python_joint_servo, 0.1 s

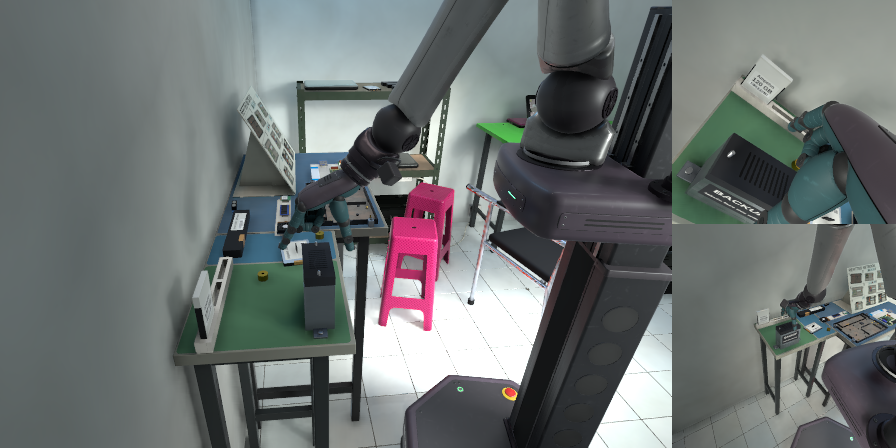R joints -47 38 -31 126 -20 -23 38, 484 143 145, 8 1 -100, 97 21 8, 72, tips 15 -13 123, 15 106 124, 6 43 75, -10 40 66, -21 39 60. Torso joints 784. Base. Camera 390 733 502, 9 -88 -47, -99 -11 1
arm.servo_j([-0.813, 0.667, -0.548, 2.201, -0.357, -0.398, 0.660])
arm.gripper.move(0.072)
arm.move_thumb(0.015, -0.013, 0.123)
arm.move_index(0.015, 0.106, 0.124)
arm.move_middle(0.006, 0.043, 0.075)
arm.move_ring(-0.010, 0.040, 0.066)
arm.move_little(-0.021, 0.039, 0.060)
torso.move(0.784)
base.move(0.000, 0.000, 0.000)

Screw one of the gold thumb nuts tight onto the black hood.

arm.servo_j([-0.793, 0.688, -0.575, 2.227, -0.364, -0.485, 0.650])
arm.gripper.move(0.055)
arm.move_thumb(0.015, 0.000, 0.125)
arm.move_index(0.014, 0.094, 0.126)
arm.move_middle(0.006, 0.044, 0.075)
